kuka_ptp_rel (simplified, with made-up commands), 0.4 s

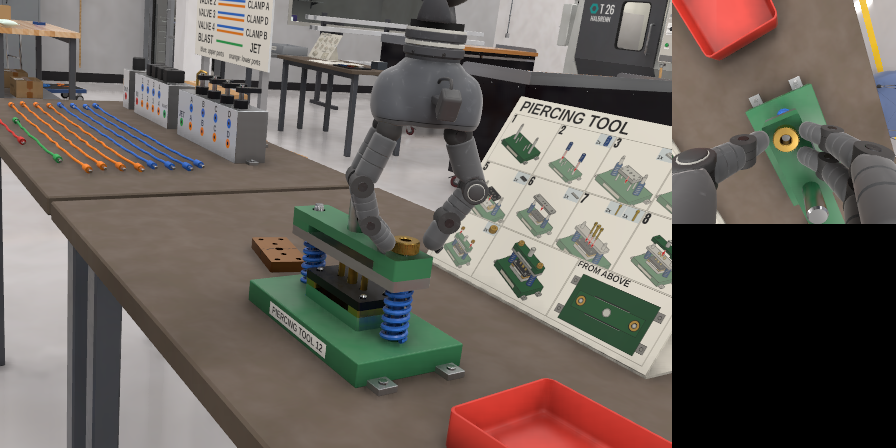R joints 128 38 -136 96 -66 27 -19, 817 -348 152, 0 1 -100, -95 32 0, 32, tips 0 -28 177, 15 26 178, -15 26 178. Torso joints 673. Base. Camera 427 -1002 360, 41 87 -27, 91 -40 10

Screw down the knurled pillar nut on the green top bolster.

PTP_REL {A1 3.08, A2 -2.90, A3 -6.30, A4 0.78, A5 5.91, A6 2.51, A7 -40.54}
GRIP(31.7)
